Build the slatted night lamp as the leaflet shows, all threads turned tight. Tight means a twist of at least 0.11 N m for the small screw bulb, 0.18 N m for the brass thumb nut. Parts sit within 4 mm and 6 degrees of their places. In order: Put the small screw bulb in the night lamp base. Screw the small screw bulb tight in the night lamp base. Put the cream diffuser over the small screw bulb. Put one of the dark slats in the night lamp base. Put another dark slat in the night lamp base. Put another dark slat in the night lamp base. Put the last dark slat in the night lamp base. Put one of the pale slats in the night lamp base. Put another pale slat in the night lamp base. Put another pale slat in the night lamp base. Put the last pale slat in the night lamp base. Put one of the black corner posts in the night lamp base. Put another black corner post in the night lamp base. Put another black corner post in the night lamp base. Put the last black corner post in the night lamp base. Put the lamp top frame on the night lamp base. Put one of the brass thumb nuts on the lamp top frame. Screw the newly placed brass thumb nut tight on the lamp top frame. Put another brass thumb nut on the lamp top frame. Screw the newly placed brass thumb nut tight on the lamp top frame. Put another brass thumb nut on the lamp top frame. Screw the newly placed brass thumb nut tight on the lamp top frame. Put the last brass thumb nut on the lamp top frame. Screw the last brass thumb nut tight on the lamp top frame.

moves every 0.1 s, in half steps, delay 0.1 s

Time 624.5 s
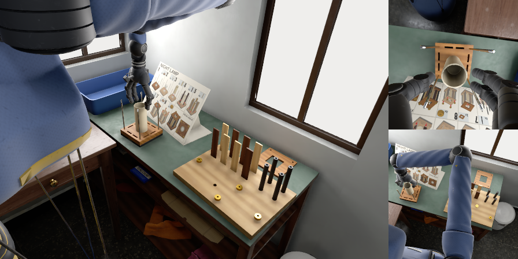C534 R446667546498600501425498567073t500451676i515547678m485547678e520532482

hold
hold
R498468499t500502500i500498500m500498500
R505438494500498500500t500510500i500490500m500490500e514458493
R535422480500484500500t500512500i500488500m500488500e541438474
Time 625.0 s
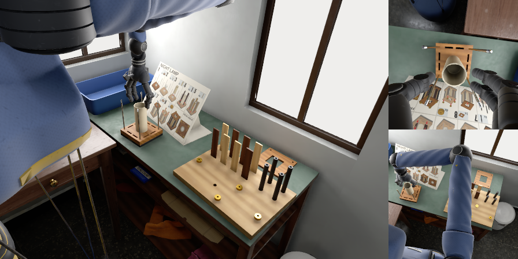C534 R446664546499600501425499567073t500452676i515547678m485547678e520530482

R568426461500468500500t500512500i500488500m500488500e564434452
R597450448500454503500t500512500i500488500m500489500e577442437
R613478439500442503500t500512500i500488500m500489500
R619498438499440502500t500512500i500488500m500489500
R619506438499442502500t500501500i500498500m500498500e572476425
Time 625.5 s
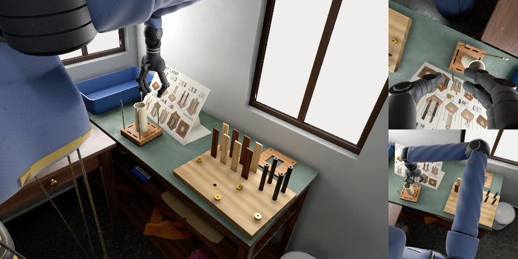C534 R466649536497600501408497538036t500471676i515529678m485530678e538513468

R616508439499442502500t500503499i500497499m500498499e570476421
R617506437500442500500t500503500i500497500m500498500e567476418
R617506437500442500500m500496500e559478422
R616506439499442502500t500503501i500496501m500497501e552478424
R617508437499442502500m500496500e557504415
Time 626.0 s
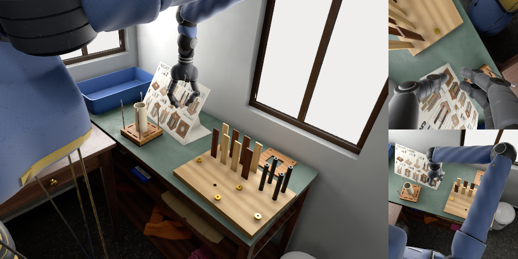C534 R502652517496600499402496479022t500478676i515522678m485523678e559504442

R616512439499442502500t500503499i500498499m500498500e560524409
R609524443499444502500t500500499i500499500m500498500e552542418
R594538449500448500500t500499500e536538439
R560542467500468500500e519532469
R527538484e510540485
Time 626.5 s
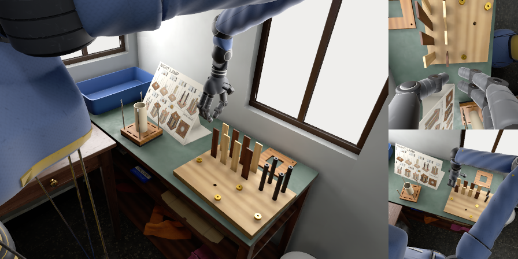C534 R530658503495600496423493437018t500479676i515519678m485520678e571511424

R505522497e507536492
R498504499
hold
R497498497
R497500500
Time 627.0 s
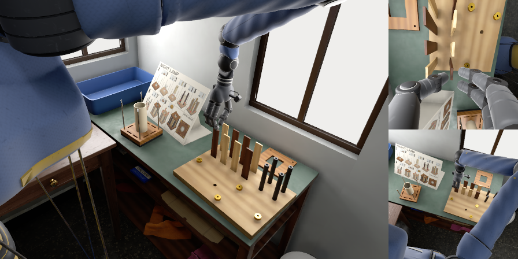C534 R534663501495600495426493433018t500479677i515519678m485520678e572516421

R497516500
R497532500
R497538500
R497530500
R497516497
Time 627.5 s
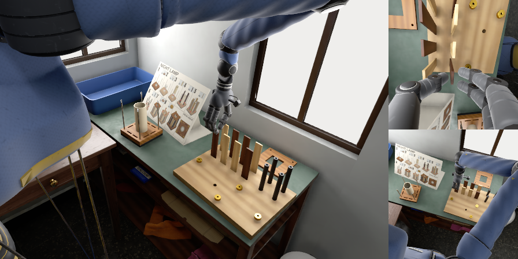C534 R534669501495600495426493433018t500479677i515519678m485520678e572520423

hold
R497496500
hold
R497498500
hold
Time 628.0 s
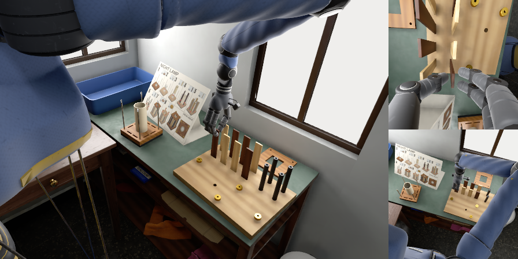C534 R534672501495600496426493433018t500479677i515519678m485520678e572522423

Rt500505500i500494500m500496500
hold
Rt500505500i500494500m500495500
Rt500505500i500494500m500495500
Rt500505500i500494500m500495500
Rt500505500i500494499m500495500
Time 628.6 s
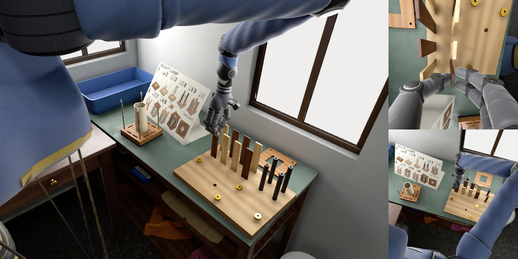C534 R534672501495600496426493433006t500485677i515512679m485514678e572522423

Rt500499500i500499499m500495500
Rt500505498i500495498m500497499
Rt500513494i500490495m500493496
Rt500520490i500485493m500489494
R498488499t500520490i500484493m500487494
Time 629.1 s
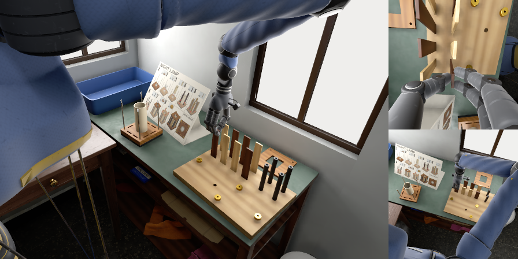C534 R534672501495600496426493433001t500487677i515510678m485511678e572522423

R498470499t500519491
R496458499
R496458499e498474499
R497470500e497480503
Re499494502
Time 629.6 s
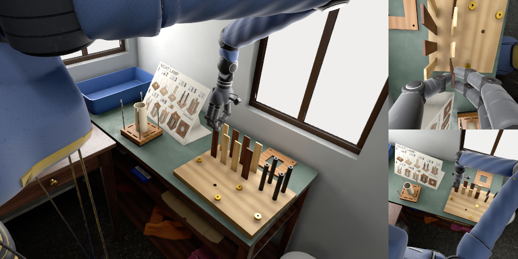C534 R534665501495600496426494433000t500488676i515510678m485511677e572517422

hold
R497498497
hold
R496482499
R496456499
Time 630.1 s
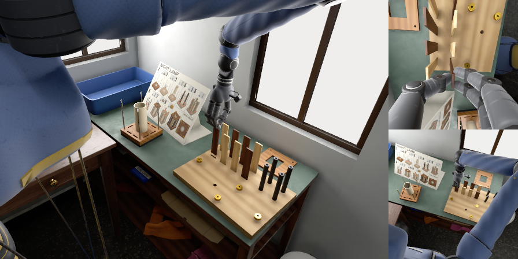C534 R534663501495600496426493433000t500488676i515510678m485511677e572515421

R497422500500498500500
R497390500
R492372503498498499500e497428482
R485370508498496499500e491424489
R459388526e481436513
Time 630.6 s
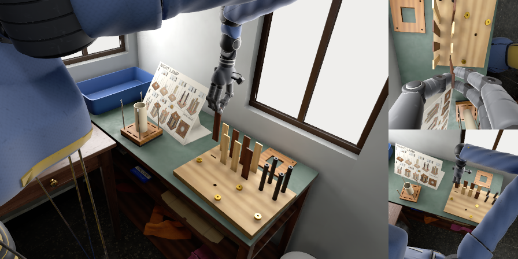C534 R533641501495600496427494432000t500488676i515510678m485511677e573502416

R426420550497498500500e467460554
R402448571497498500500e454480587
R394468578497498500500e448490595
R388476578499496502500e442492595
R388476575e439494593
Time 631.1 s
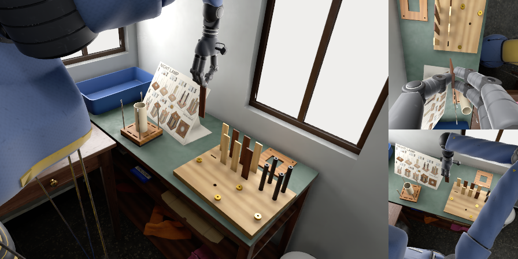C534 R514621515496600495428493431000t500488676i515510678m485511677e563491431

R391476572e437498589
R389476574500498500500e432502589
R391476575e425500588
R391476575500498500500e424502582
R390484577502496501500e419510583
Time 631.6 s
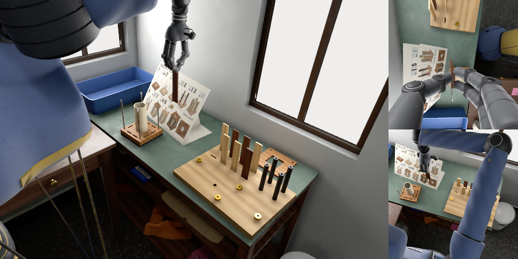C534 R485616536496600494430493429000t500488676i515510678m485511677e544489456

R392500574e417518579
R412536559502498501500e427536569
R447584534e456562552
R480618512502498501500
R497632500
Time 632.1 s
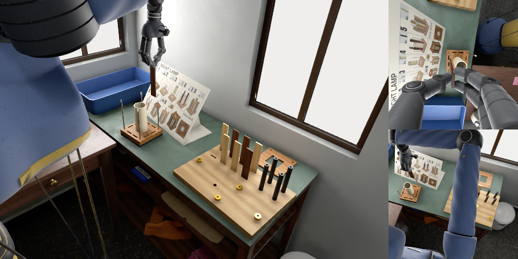C534 R460626554495600493432492427000t500488676i515510678m485511677e523501478

R503630497503498500500
R501624496e491582516
R498604496503498500500
R498574496
R500540497
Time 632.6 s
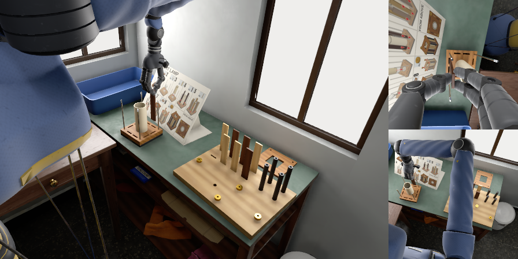C534 R460657554495600493433491426000t500488676i515510678m485511677e521518482

R500516497
hold
hold
hold
hold
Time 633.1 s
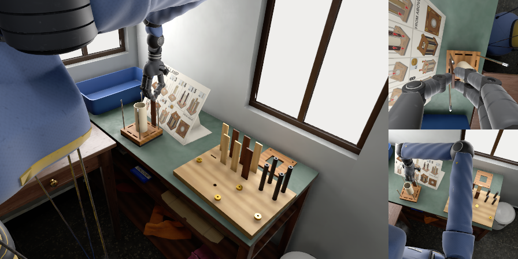C534 R460662553495600494433492426000t500488676i515510678m485511677e521522482

hold
R496500502
R495504506
R493506505
R496504502
R497504500
R497504500
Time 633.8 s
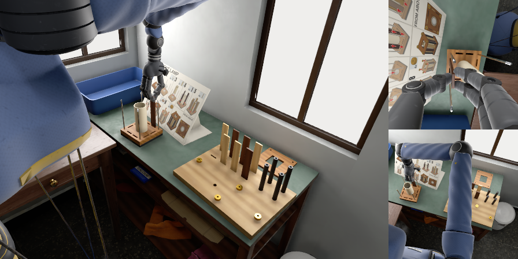C534 R460664554495600494433492426000t500488676i515510678m485511677e520523482

R497506497
R497504497i500485494m500486494
R497498500
R497498500
hold
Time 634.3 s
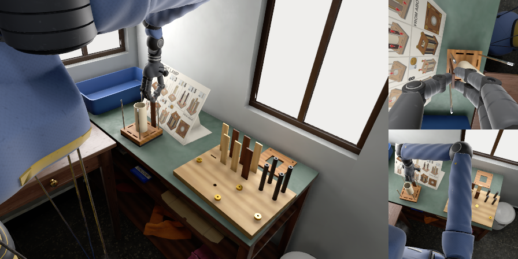C534 R460665555495600494433492426000t500488676i515510678m485511677e520524483

hold
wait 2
R497492497
R497486497
R497488500
hold
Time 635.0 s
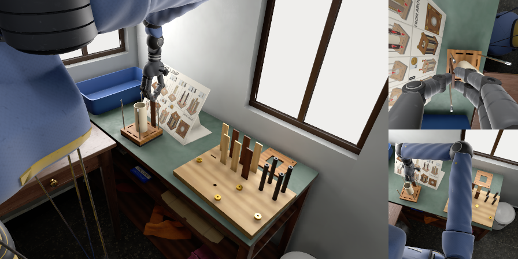C534 R460663554495600494433492426000t500488676i515510678m485511677e520523482

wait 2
R497498497
R498498493
R500500494
R500502497
R497504500
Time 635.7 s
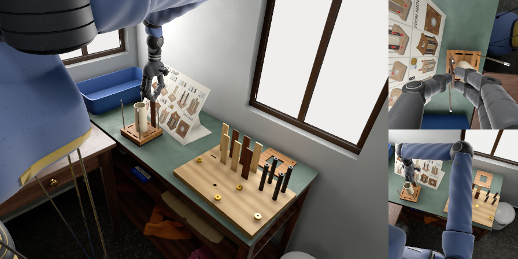C534 R460663554495600494433492426000t500488676i515510678m485511677e521523482

R496504499
R496506499
R498506499
R498504499
R496506499
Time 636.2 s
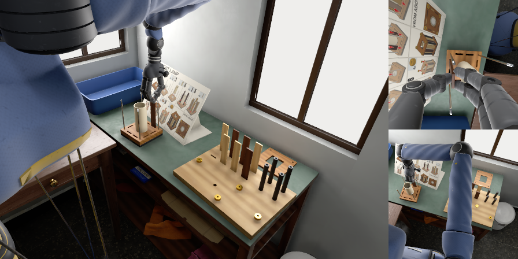C534 R460665554495600494433492426000t500488676i515510678m485511677e520525482

R496508499
R497508500
R498508499
R497508497
R497508500
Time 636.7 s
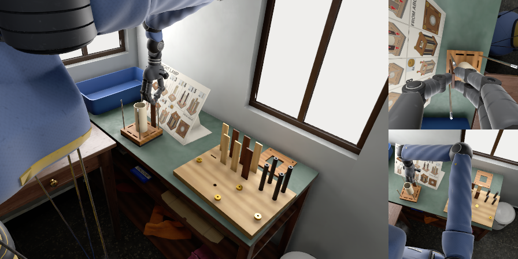C534 R460668554495600494433492426000t500488676i515510678m485511677e520526482

R497508500
R497508500
R498508499
R498506499
R498498499
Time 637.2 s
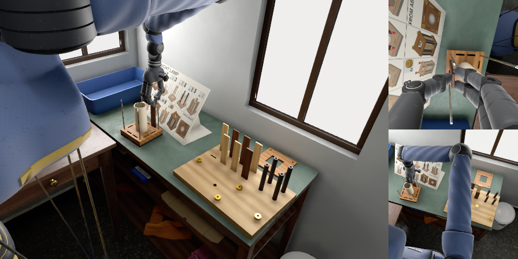C534 R460670554495600494433492426000t500488676i515510678m485511677e519528483

hold
hold
hold
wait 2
Rt500509496i500492497m500493497
Rt500501500i500499500m500499500
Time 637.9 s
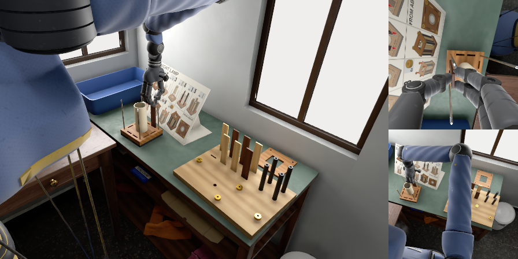C534 R460670554495600494433492426001t500487676i515510679m485511678e520528483

Rt500499500i500501500m500501500
Rt500498500i500503500m500503500
Rt500497500i500504500m500504500
Rt500493500i500509500m500507500
Rt500494500i500507499m500505500
Rt500497500
Rt500499500
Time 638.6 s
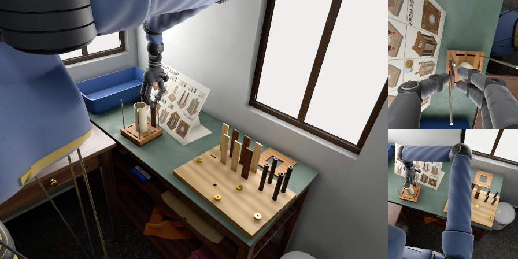C534 R460670554495600494433492426016t500480677i515518678m485518678e520528483

hold
R496482499
R496454499
R508424494
R524402484m500501500
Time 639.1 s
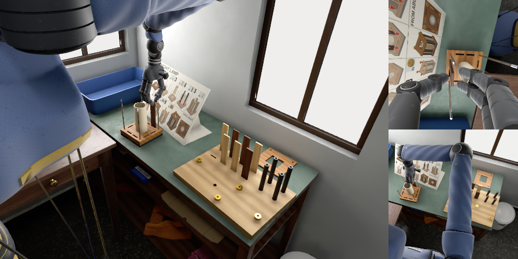C534 R460666554495600494433492426018t500479677i515520678m485519678e520525482

R554412467e549436461
R587454448498502499500
R611488435498504499500
R617502431499504502500
R615508433499504502500e579496423
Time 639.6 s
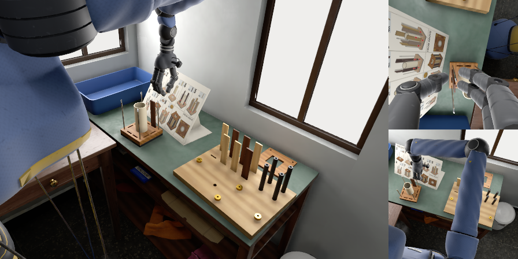C534 R482650542495600495432493427018t500479677i515520678m485519678e542512464

R615508433e571492424
R611506435498504499500e566496423
R611506435e563498420
R614506434501504498500e558500420
R615506433e555502418
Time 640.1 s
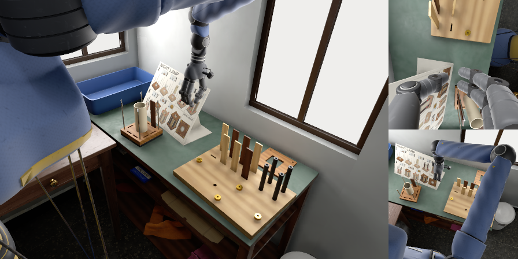C534 R514653524495600495430493429018t500479677i515520678m485520678e561510441

R615506430498504499500e550500417
R613508433498504499500e542502423
R609512438501504498500e541516422
R603520441501504498500e542540417
R581530451e531546437
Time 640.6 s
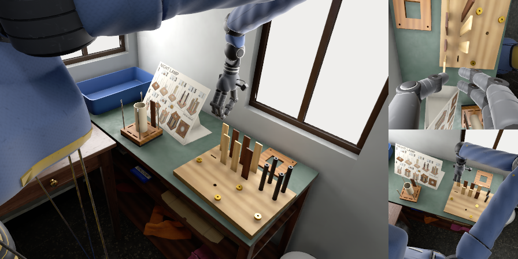C534 R543655507495600496427493432018t500479677i515520678m485520678e571510422

R545536472
R516528490
R500512500
hold
hold
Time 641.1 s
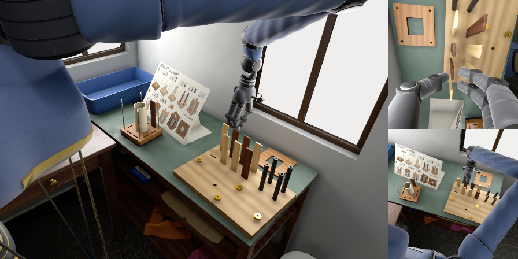C534 R555663500495600496427493433018t500479677i515520678m485520678e576518414

hold
hold
hold
R497496500
hold
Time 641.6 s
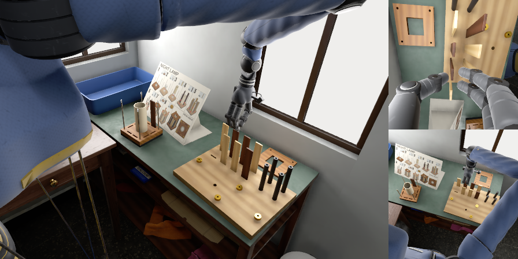C534 R555663500495600496426494433018t500479677i515520678m485520678e576518413

hold
hold
R497514500
R494532500
R494538500
R497530500
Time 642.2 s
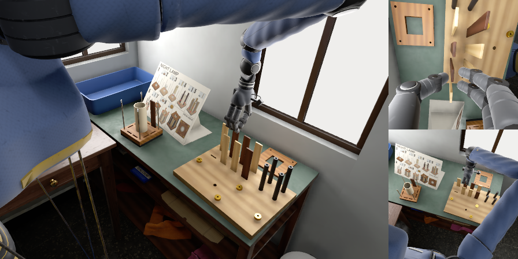C534 R555668500495600496427493432018t500479677i515520678m485520678e575521415

R498516499
hold
R496496499
hold
hold
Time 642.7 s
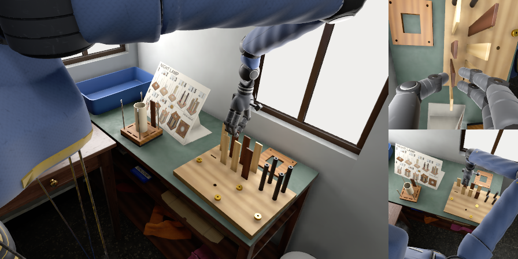C534 R555671500495600496427494432018t500479677i515520678m485520678e575523416

hold
Rt500505500i500496500m500496500
hold
Rt500505500i500496500m500496500
Rt500505500i500496500m500496500
Rt500505500i500496500m500496500
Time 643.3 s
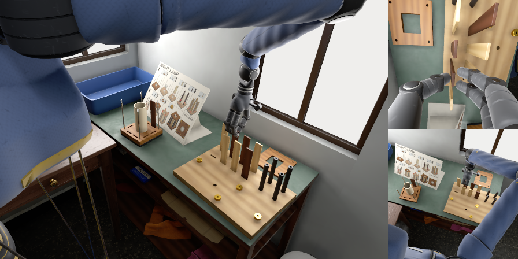C534 R555671500495600496427494432010t500484677i515516678m485516678e575523416

Rt500505500i500496500m500496500
Rt500501500i500495500m500496500
Rt500504498i500497499m500497499
Rt500512494i500493496m500492496
Rt500519490i500488494m500488494
R497488500t500519490i500487494m500487494
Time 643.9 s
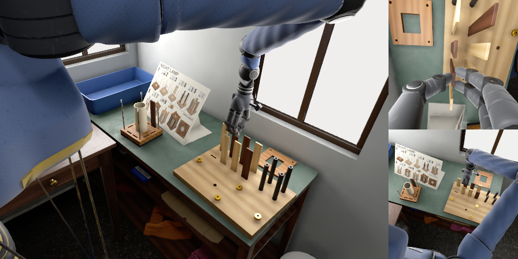C534 R555671500495600496426494433002t500488677i515512678m485512678e575523416

R497470500t500518491
R497460500
R496458499e501480496
R496470499e499482502
R497484500
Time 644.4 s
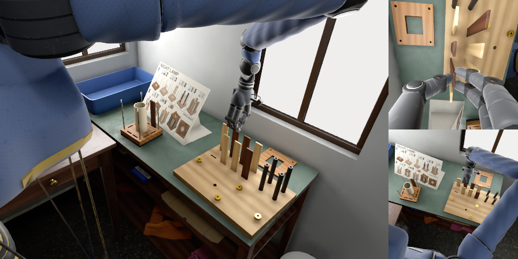C534 R555664500495600496426494433000t500489676i515512677m485512677e576517414

hold
hold
hold
R497470497
R496436499
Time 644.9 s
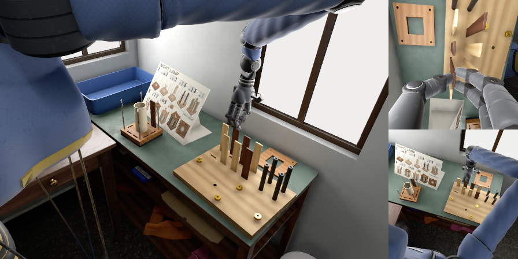C534 R555663500495600496426494433000t500489676i515512677m485512677e576517414

R497402500
R496378499500498500500e500436479
R498366499e496426480
R490368502497498500500
R461384512497498500500
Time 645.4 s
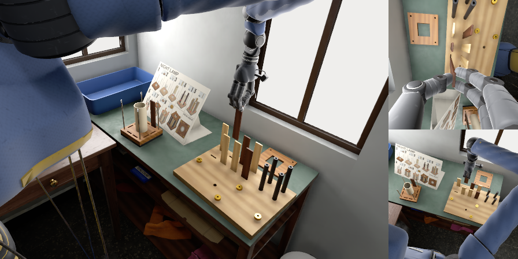C534 R555633500496600497427495432000t500489676i515512677m485512677e576498406

R428406523497496500500
R397442531e475470550
R377472539e470484569
R369488543499498502500e466498579
R368492540e465502578
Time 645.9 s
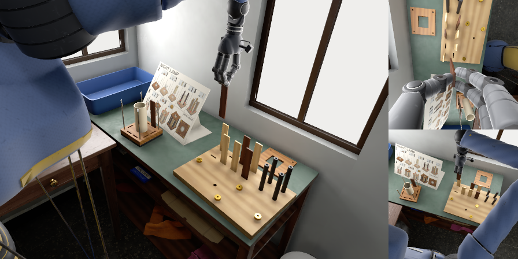C534 R530616508496600496429494430000t500489676i515512677m485512677e569490420

R371492537499498502500e462502578
R369492536e457502581
R370490538e451502582
R370490538499498502500e448506582
R370492538e443506582
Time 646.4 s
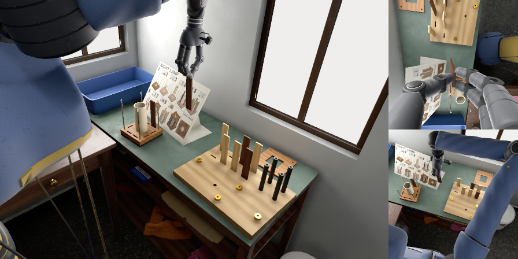C534 R496615519496600495430493429000t500489676i515512677m485512677e555490443

R368492540502498501500e438506581
R371492540502498501500e435508579
R372490538499498502500e431510578
R370490538499498502500e422508578
R370494538e417510576
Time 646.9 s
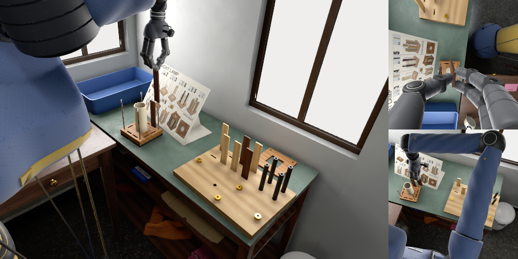C534 R464613529495600494431492428000t500489676i515512677m485512677e539490461

R371506540502498501500e413514573
R382528533502496501500
R417568523
R460608510502498501500
R490628502502498501500
